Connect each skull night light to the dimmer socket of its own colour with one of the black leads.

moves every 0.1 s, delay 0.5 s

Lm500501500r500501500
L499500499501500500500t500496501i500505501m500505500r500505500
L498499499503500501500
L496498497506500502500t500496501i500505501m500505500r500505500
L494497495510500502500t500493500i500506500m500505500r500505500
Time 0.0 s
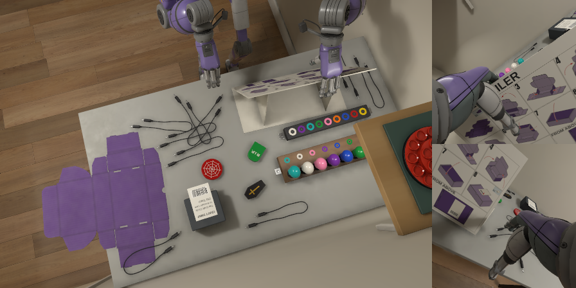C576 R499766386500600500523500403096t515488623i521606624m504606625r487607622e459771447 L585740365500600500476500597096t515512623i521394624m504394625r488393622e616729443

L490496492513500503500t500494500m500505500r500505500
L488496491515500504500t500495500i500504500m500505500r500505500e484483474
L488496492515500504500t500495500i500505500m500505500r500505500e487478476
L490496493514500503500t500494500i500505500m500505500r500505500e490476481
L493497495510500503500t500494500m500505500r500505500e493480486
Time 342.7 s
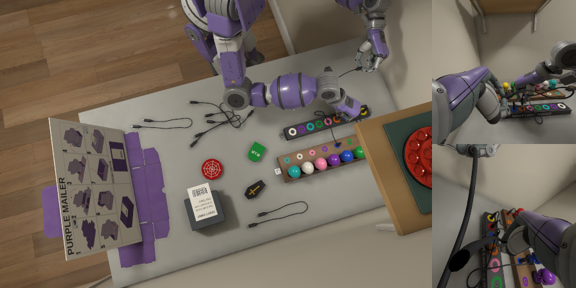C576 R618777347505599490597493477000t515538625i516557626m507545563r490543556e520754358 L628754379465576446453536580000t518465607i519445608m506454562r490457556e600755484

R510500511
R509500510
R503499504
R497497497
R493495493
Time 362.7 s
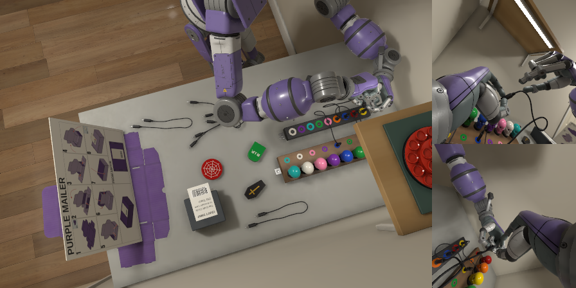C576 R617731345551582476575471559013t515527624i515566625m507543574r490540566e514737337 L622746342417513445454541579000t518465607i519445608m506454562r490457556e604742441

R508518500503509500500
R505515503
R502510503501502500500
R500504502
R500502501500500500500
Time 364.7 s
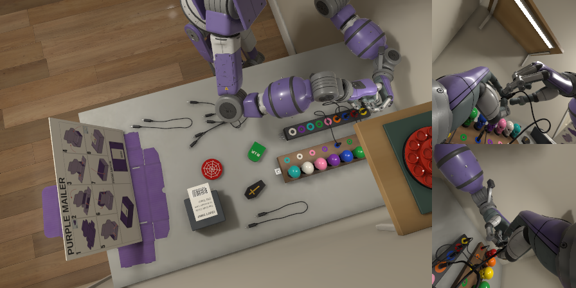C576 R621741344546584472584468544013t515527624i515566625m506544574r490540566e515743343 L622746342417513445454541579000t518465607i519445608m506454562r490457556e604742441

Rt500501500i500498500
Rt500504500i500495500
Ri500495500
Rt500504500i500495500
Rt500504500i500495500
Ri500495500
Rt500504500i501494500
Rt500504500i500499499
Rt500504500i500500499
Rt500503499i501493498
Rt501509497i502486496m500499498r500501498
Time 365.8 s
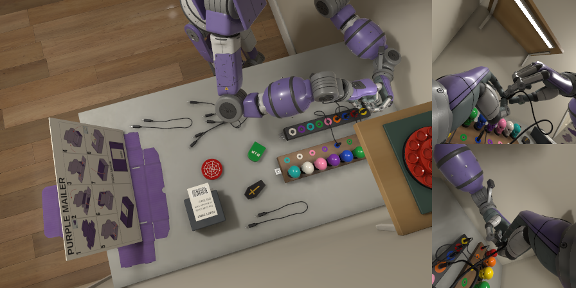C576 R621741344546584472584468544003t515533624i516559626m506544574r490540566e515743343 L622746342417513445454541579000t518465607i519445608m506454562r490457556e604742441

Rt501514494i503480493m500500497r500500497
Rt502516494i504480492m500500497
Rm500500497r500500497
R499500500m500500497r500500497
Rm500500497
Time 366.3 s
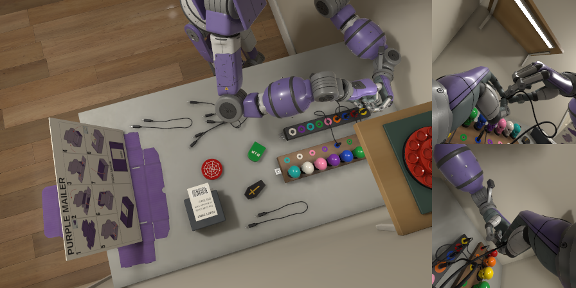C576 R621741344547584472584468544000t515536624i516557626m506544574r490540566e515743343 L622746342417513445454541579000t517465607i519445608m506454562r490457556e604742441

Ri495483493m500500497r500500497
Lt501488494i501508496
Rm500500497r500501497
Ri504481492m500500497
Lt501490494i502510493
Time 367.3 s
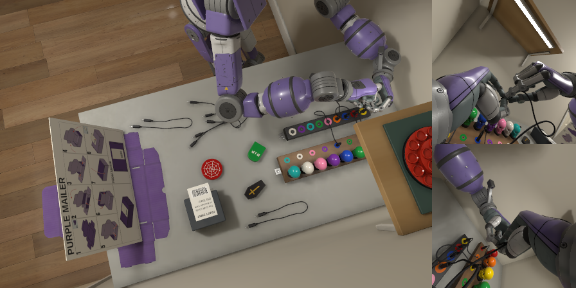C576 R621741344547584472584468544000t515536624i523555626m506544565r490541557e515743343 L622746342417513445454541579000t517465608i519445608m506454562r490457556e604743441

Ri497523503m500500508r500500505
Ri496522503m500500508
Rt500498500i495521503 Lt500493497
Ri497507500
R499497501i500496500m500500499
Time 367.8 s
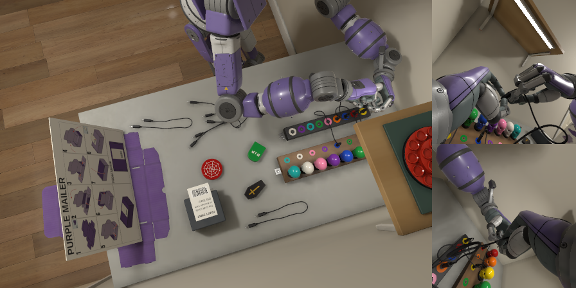C576 R621742345546584473584468544001t515532624i518552623m506544570r490539563e515743343 L623746342418513445454541579000t518464606i518443608m506454562r490457556e605742441

R497492501i501492500 Lt501491496
R494485501i501493500m500500498
R491480501m500500498
R492481501
R495487500
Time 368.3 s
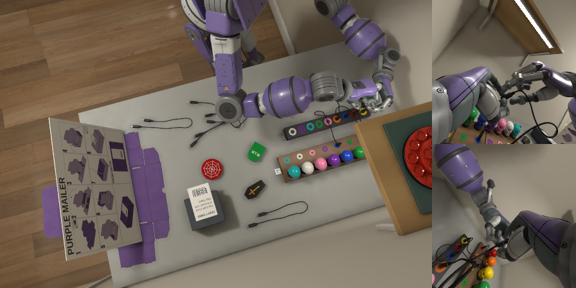C576 R621741344546584472584468544016t515528624i514573625m506544577r490540566e515743343 L622746342417513445454541579000t517464606i519444608m506454562r490457556e604742441

R497493500
hold
hold
hold
hold
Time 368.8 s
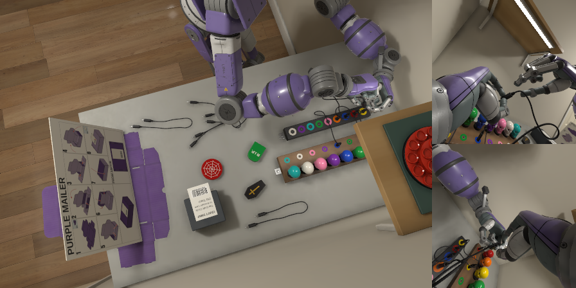C576 R618732345547584472584468544013t515527624i515566625m507544574r490540566e515740340 L622746342417513445454541579000t517464606i519444608m506454562r490457556e604742441

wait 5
R501502500
R503505499501499500500
R506509496503498499500 Lt502491496
R508513493504498499500
R507516496504498499500
R506516500504498499500
R504512502
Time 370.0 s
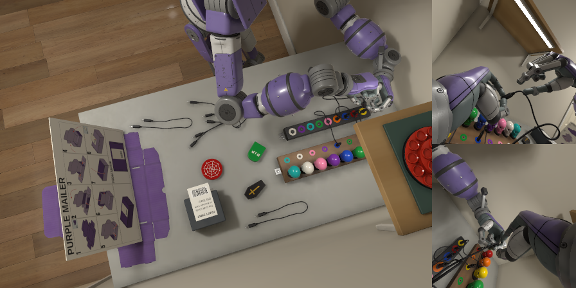C576 R618732345546584472584468544013t515527624i515566625m507544574r490540566e515740340 L622746342417513445454541579000t517464606i519444608m506454562r490457556e604742441

R502508503
hold
R500501501
hold
hold
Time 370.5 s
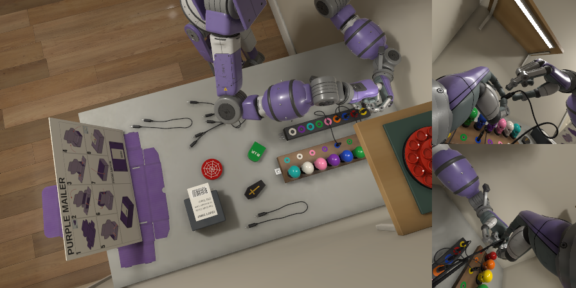C576 R621740343549585480582464544013t515527624i515566625m507544574r490540566e514742342 L622746342417513445454541579000t517464607i519444608m506454562r490457556e604742441

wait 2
Rt500502500i500497500
Rt500504500i500495500
Rt500504500i500495500
Rt500504500i501494500
Rt500504500i501494500
Rt500504500i501494500
Rt500504500i500499500
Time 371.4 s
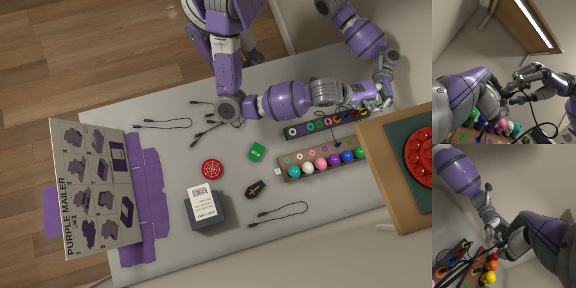C576 R621741344549585480582464544011t515528624i515565626m507544574r490540566e514743343 L622746342417513445454541579000t517465607i519444608m506454562r490457556e604742441

Rt500504500
Rt500503499i500494498
Rt501508497i502487496m500500498r500501498
Rt501514495i503481493m500500497r500500497
Rt502516494i504481493m500500497
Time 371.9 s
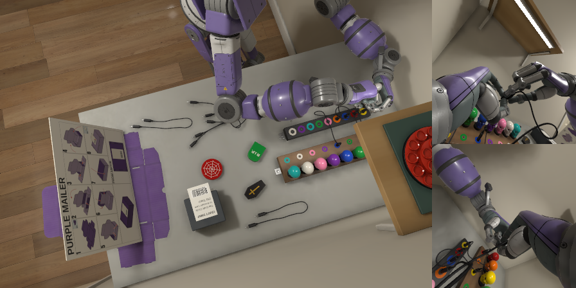C576 R621741344549585480582463544002t515534624i516558626m506544574r490540566e514743343 L622746342417513445454541579000t517465607i519445608m506454562r490457556e604742441

Ri503482493m500500497r500500497
Rt502516494m500500497r500500497
Rm500500497
Rm500500497r500500497
hold
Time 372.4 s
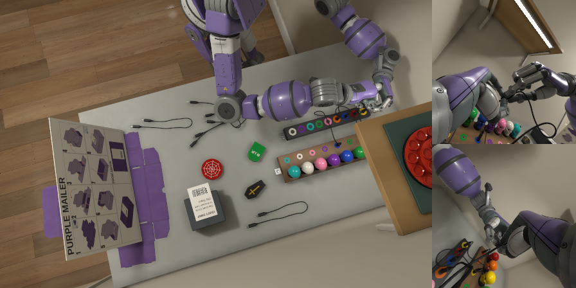C576 R621741344549585480582463544000t515536624i516556625m506544572r490540564e514743343 L622746342417513445454541579000t517465607i519445608m506454562r490457556e604742441

Rm500500497r500501497 Lt502493496i502507495e504499503
Lt501498499i501503499
Rm500500497r500501498 Lt500501500i500499500
Lt499502500
Lt499502500i499498500
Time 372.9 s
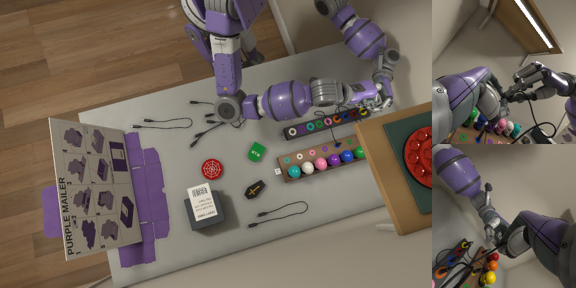C576 R621741344549585480582463545000t515536624i516556626m507544568r490540560e514743343 L622746342417513445454541579000t517465607i519445608m506454562r490457556e604742441

Rm500501498r500501499 Lt500503500i499497500
Lt500506501i499493500m500501502r500501502
Lt500505500i499492500m500501506r500501505
Lt500503499i499494499r500501505
Lt500500499m500500506r500501505
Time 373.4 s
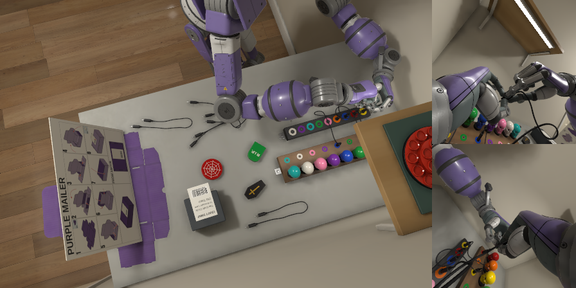C576 R621741344549585480582464544000t515536624i516556626m507544564r490542557e514743343 L622746342417513445454541579002t517466607i519444608m506454562r490457556e605742442

Lm500500506r500501505
Lm500501505r500502504e503499502
Lm500501504r500501503
hold
L501500501
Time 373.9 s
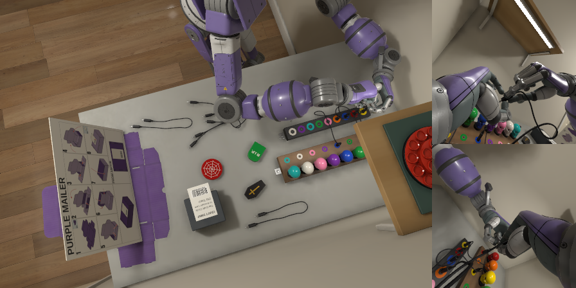C576 R621741344549585480582464544000t515536624i516556626m507545562r490543556e514743343 L622746342417513445454541579011t517472607i518435608m506456568r490458561e605742442

L506503503
L509506508
R503503499500501501500 L499503520501500499500
R506506498501502502500 L484497531501500498500
R518514493504504507500 L468492536502500497500e486532554
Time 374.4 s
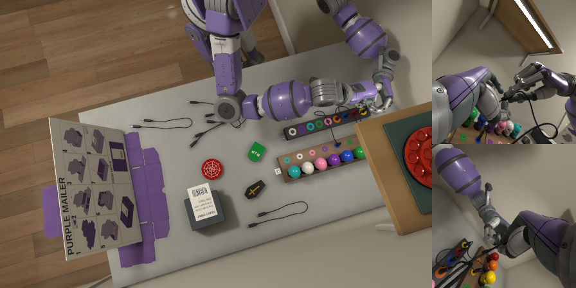C576 R621741344549585480582464544000t515536624i516556626m507545562r490543556e514743343 L622746342417513445454541579010t517471606i517435607m506457574r490460566e606742443

R532523487506507512500 L458486534503500496500
R544529484507508515500t503519493i503486494r500501500 L461488528504501496500e486517543
R548530480508509515500 L474493524504501496500e490510531
R546532481508510515500 L492500517503501496500
R542537482507510515500 L506507512503501496500
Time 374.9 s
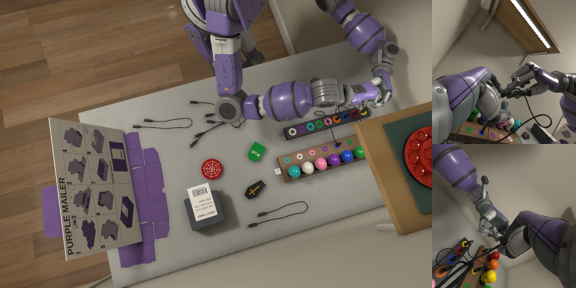C576 R623743343546586480584465542000t515534624i516553625m507545562r490543556e518743343 L620747352418516445454541579011t517471606i517434607m506457574r490460566e604751458

R533542487505507512500t503516495i501483493 L517511507503500497500
R520544492503505508500 L522513504503500497500
R509538496 L517509502
R503525498 L508504502
R500513499 L502502501500500499500
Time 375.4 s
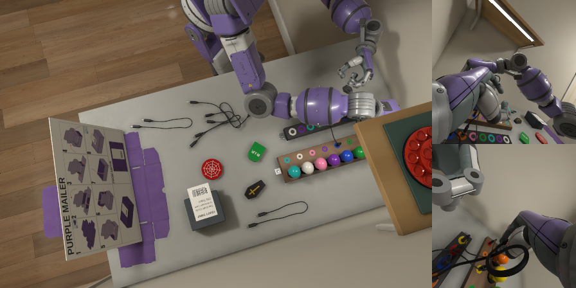C576 R644759334519598489596484525000t515536623i518555626m507545562r490543556e546734348 L608744365420526446458539582010t517471606i517434607m506457574r490460566e601755473

R500505500500500500500
hold
R500500500
hold
hold
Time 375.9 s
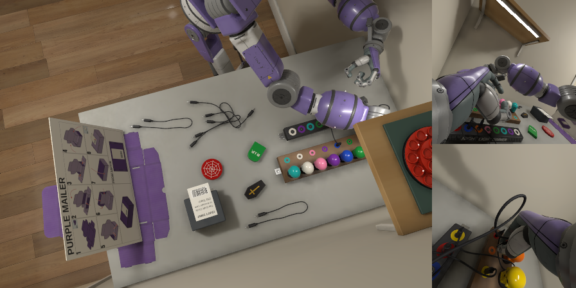C576 R652777331508599492598493518000t516536624i517555626m507545562r490543556e555731352 L615749367421531447459537583010t517471606i517434607m506457574r490460566e603754472

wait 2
R501502499502500500500
R502504499503500501500
R502505499
R501506500
R500508500
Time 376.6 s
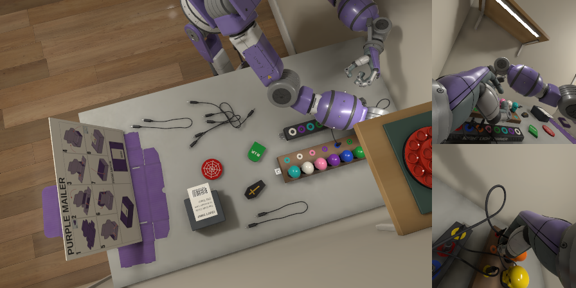C576 R652778331508599492598493518000t516536624i517555626m507545562r490543556e555731352 L615749367421531447459538583010t517471606i517434607m506457574r490460566e603753472

R500508500
R500505500
hold
hold
hold
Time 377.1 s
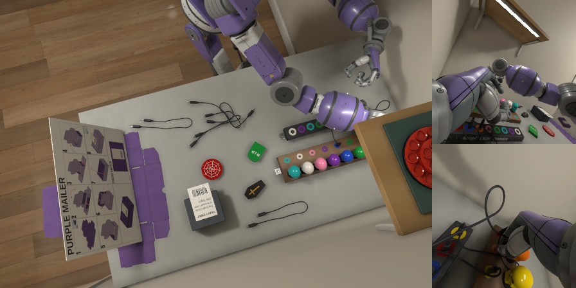C576 R652781331508600495598493518000t516536624i517555626m507545562r490543556e557730353 L615749367421531447459538583010t517471606i517434607m506457574r490460566e603753472

hold
R499506499t504521492i503478490
R499507499t504523491i503477489
R499508500
R499509500
hold
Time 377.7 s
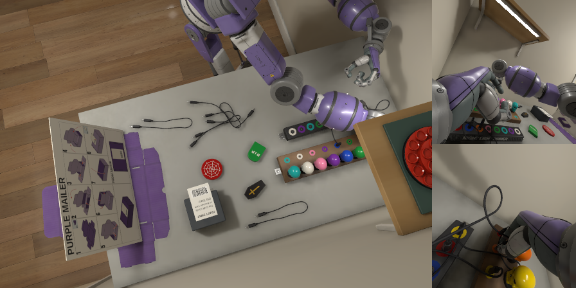C576 R652781331508600495598493518000t516536624i517555626m507545562r490543556e557730354 L615749367421531447459538583010t517471606i517434607m506457574r490460566e603753472

hold
R499506500
hold
Rt503517494i502482492
R499502500t501506498i500494498
